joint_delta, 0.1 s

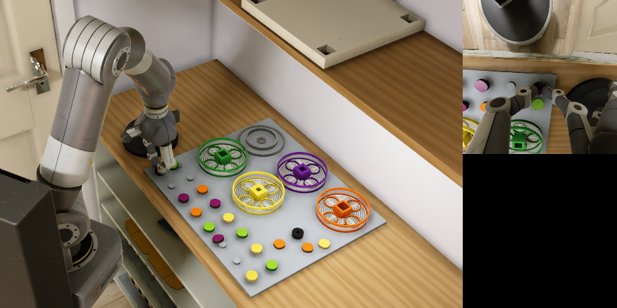R joints 46 15 47 129 -29 50 -60, 455 -18 45, 0 0 -100, 51 86 0, 7, tips 0 -16 176, 30 125 156, 0 14 179, -30 121 160. Torso joints 694. Base. Camera -702 -698 1283, 69 28 -67, 41 -91 4

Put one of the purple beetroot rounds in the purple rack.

R499504498501499495504493t500503499i500498502m500494497r500503498 B500500500
